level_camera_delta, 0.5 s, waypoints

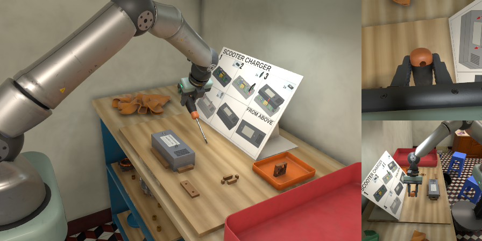R 30 464 1073, -23 85 48, 89 -1 45, 33. Camera 1391, 0 45 89, 100 -1 0

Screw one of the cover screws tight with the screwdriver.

R539438424562499532497
